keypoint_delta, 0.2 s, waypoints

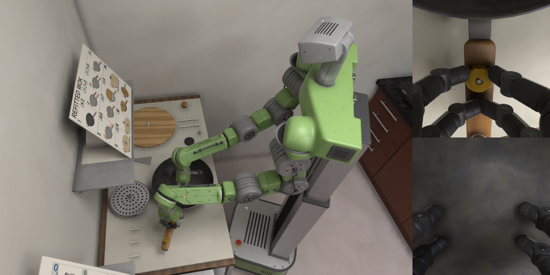R -83 1297 732, -1 100 -1, -1 -1 -100, 70, tips 18 -43 146, 18 43 147, -18 43 147, -18 -43 147. L -123 1227 508, 0 100 1, 98 0 -21, 14, tips 19 13 146, 18 -18 146, -18 -5 145, -18 5 145. Base. Camera 1327, 2 78 63, 100 -2 0

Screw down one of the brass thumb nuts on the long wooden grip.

R502514501503499497503500506t500499500i500496501m500499501r500502501 L495500499488499499517500499t500476487i500535481m500531479r500469479
